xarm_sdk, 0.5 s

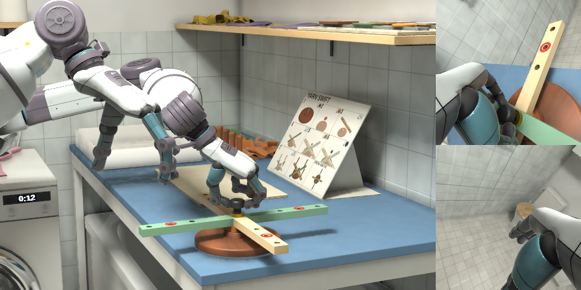R 640 -609 291, 0 0 -100, 87 -49 0, 119, tips 21 -14 152, 30 130 154, 6 130 155. L 820 -153 91, 6 25 -97, -98 22 -1, 16, tips 24 -32 133, 26 -83 135, 9 -54 81. Camera 795 -1773 547, -1 98 -19, 100 1 -1
right.set_servo_cartesian([639.9, -608.9, 290.6, 179.9, -0.4, 60.8])
right.set_gripper_position(850)
right.move_thumb(21.3, -13.6, 151.9)
right.move_index(29.9, 129.6, 153.6)
right.move_middle(5.7, 130.3, 154.5)
left.set_servo_cartesian([819.8, -153.0, 91.4, -179.6, 14.9, -102.7])
left.set_gripper_position(114)
left.move_thumb(23.8, -32.3, 133.2)
left.move_index(25.5, -82.9, 135.4)
left.move_middle(8.9, -54.4, 80.5)

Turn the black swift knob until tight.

right.set_servo_cartesian([640.1, -609.4, 290.7, 179.9, -0.3, 60.7])
right.move_thumb(21.2, -13.5, 151.9)
left.set_servo_cartesian([823.7, -158.2, 91.4, -179.7, 14.4, -152.2])
left.set_gripper_position(9)
left.move_thumb(25.4, -39.4, 130.8)
left.move_index(26.7, -73.3, 131.8)
left.move_middle(8.9, -55.2, 79.2)
